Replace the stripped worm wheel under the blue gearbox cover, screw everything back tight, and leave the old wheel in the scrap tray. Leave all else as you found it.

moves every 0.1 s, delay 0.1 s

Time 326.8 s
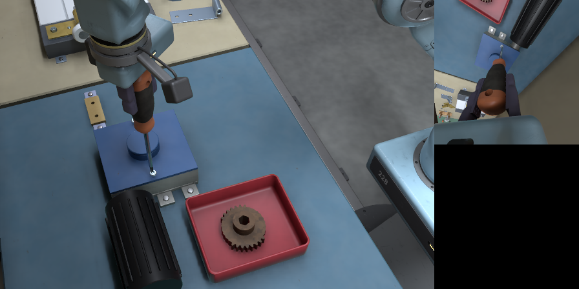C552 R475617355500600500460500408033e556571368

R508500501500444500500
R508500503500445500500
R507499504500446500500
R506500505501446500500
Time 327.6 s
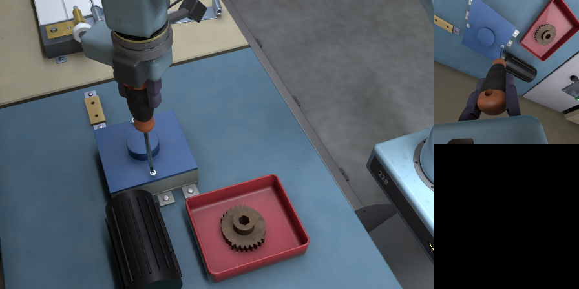C552 R481617358500600500595500468033e561565378

R499499507500450500500
R498499507500450500500
R497502505500460500500
R499507503500479500500
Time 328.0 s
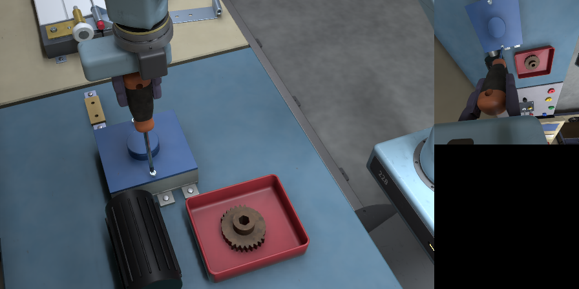C552 R481617361500600500591500542033e560565383

R500508500500504500500
R502504495500529500500
R502504493500544500500
R501504492499550500500
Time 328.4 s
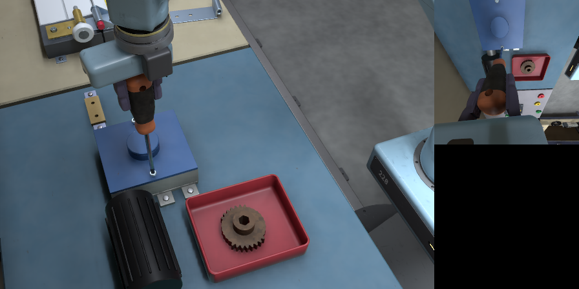C552 R481618362500600500591500542033e560565383

R500504492499553500500
R498504491499554500500
R497504492499553500500
R495504493499554500500
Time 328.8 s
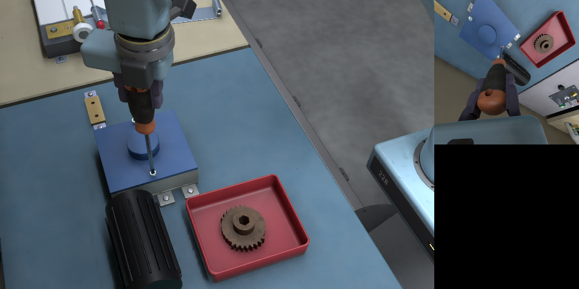C552 R481618358500600500594500467033e561565378

R494504493499555500500
R493504494500555500500
R492504496500556500500
R491504498499556500500
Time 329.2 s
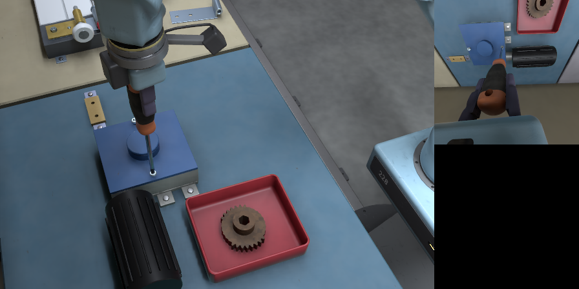C552 R479618356500600500542500409033e559567373

R491504499499557501500
R491504501500558500500
R491504503500558500500
R492504505500559500500
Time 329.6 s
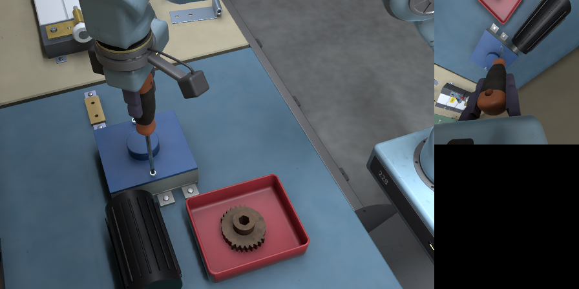C552 R476618355500600500460500408033e556571368

R494504506500558501500
R495504507500558500500
R497504508500558500500
R499504508500558500500
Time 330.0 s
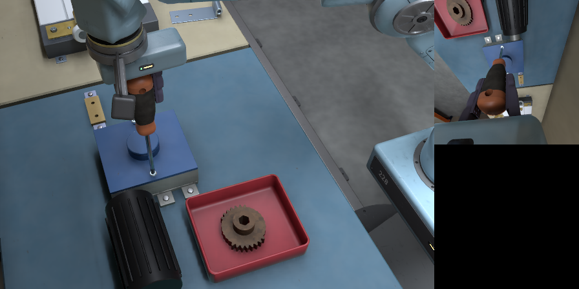C552 R473618358500600499404500471033e554573364

R501504508500558500500
R501504506500545499500
R500504502501523499500
R500504500
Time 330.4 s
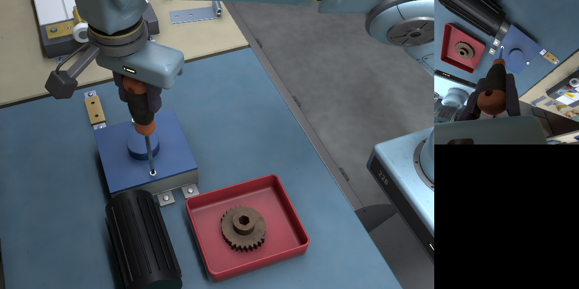C552 R473618361500600499412500547033e554574361

hold
hold
R502504503500525500500
R504504505500545500500
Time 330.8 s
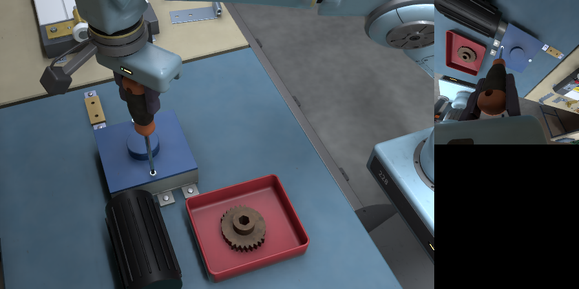C552 R473618361500600500415500552033e554574361

R503504503500533499500
R501504500501512499500
hold
hold
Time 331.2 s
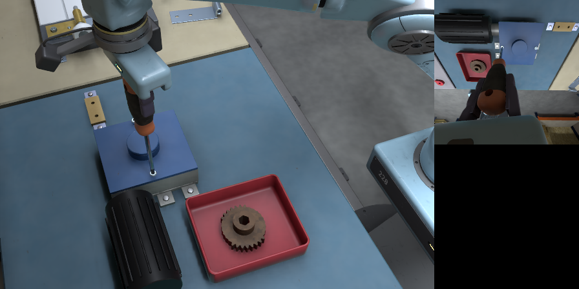C552 R474618363500600499444500583033e555575358

R500500500500502499500
R500496500500499499500
R498495498500478500500
R496497495500455500500
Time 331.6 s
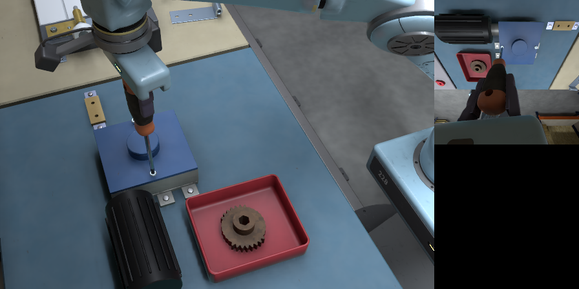C552 R474618363500600500443500583033e555575358

R496499493500445500500
R497499492500444500500
R499499492500443500500
R500500492501443500500
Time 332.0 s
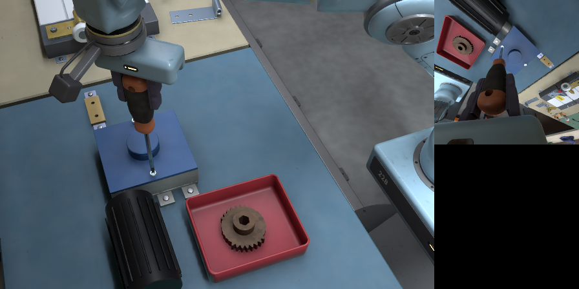C552 R473617360500600500402500521033e554574363

R503500492501443500500
R505500493501443500500
R505499494500443499500
R506499495500443499500
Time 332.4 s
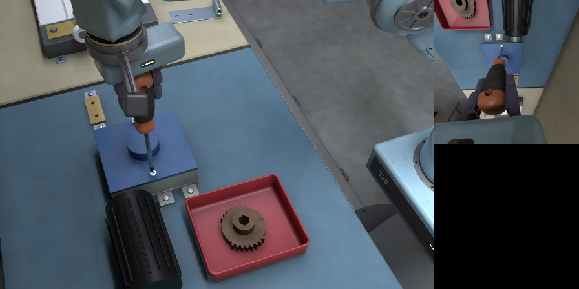C552 R474617356500600500421500439033e555572366

R507500497500444500500
R508500499501446500500
R508500500501446500500
R508500501500446500500
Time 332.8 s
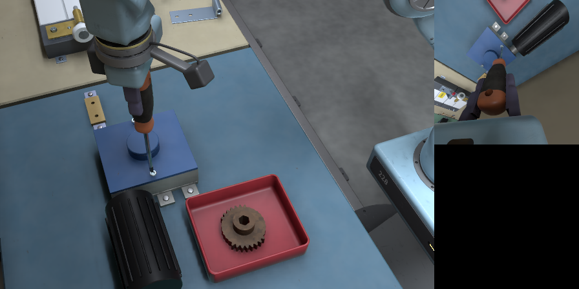C552 R477617355500600500494500400033e557569370

R508499503500447500500
R506499505500448500500
R505500506500448500500
R504500507500448500500
